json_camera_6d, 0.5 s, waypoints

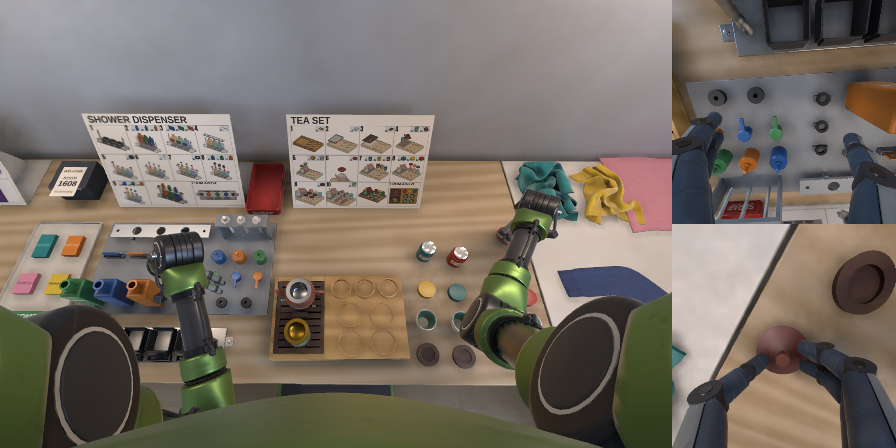R 539 27 961, 0 47 88, -79 54 -29, 31, tips 0 -25 146, 12 23 147, -12 24 147. L -371 148 801, 0 47 88, -99 -15 8, 126, tips 0 75 145, 12 -74 146, -12 -74 146. Base. Head 0 62. Camera 1694, 0 -47 -88
{"right": {"position": [0.539, 0.027, 0.961], "rotation": [0.610, 0.699, -0.373, -0.792, 0.539, -0.287], "gripper": 0.031, "thumb": [0.000, -0.025, 0.146], "index": [0.012, 0.023, 0.147], "middle": [-0.012, 0.024, 0.147]}, "left": {"position": [-0.371, 0.148, 0.801], "rotation": [-0.167, 0.871, -0.462, -0.986, -0.145, 0.083], "gripper": 0.126, "thumb": [0.000, 0.075, 0.145], "index": [0.012, -0.074, 0.146], "middle": [-0.012, -0.074, 0.146]}, "base": [0.000, 0.000, 0.000], "head": [-0.001, 1.082]}

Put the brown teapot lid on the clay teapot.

{"right": {"position": [0.539, 0.027, 0.961], "rotation": [0.610, 0.699, -0.373, -0.792, 0.538, -0.287], "gripper": 0.015, "thumb": [0.000, -0.017, 0.146], "index": [0.012, 0.014, 0.147], "middle": [-0.012, 0.014, 0.147]}, "left": {"position": [-0.371, 0.148, 0.801], "rotation": [-0.167, 0.871, -0.462, -0.986, -0.145, 0.083], "gripper": 0.126, "thumb": [0.000, 0.076, 0.145], "index": [0.012, -0.074, 0.147], "middle": [-0.012, -0.074, 0.147]}, "base": [0.000, 0.000, 0.000], "head": [-0.002, 1.081]}
